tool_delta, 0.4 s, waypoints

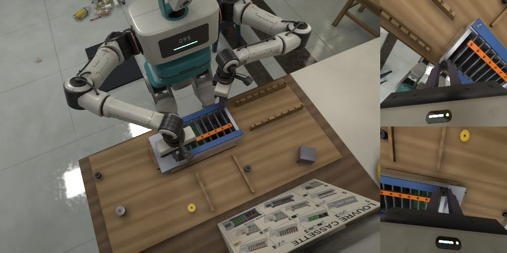R -102 910 324, 0 100 0, -90 0 -43, 24. L 77 910 561, 0 100 0, -33 0 -95, 25. Base. Camera 1006, -6 89 44, 100 7 0

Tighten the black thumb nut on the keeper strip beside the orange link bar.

R500500500500500499492 L500500500500500520491
